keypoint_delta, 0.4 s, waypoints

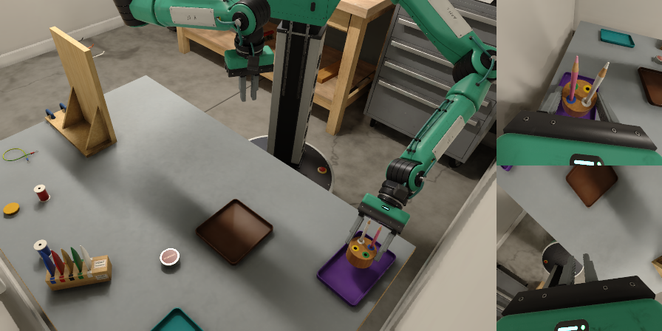R 16 544 801, 1 100 0, -96 1 -26, 17. L 299 760 490, -51 54 -66, -79 1 62, 64. Base. Camera 1618, 2 71 71, 100 -3 0

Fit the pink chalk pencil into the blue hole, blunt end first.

R500500500 L503508497508501493492501506 B500500500
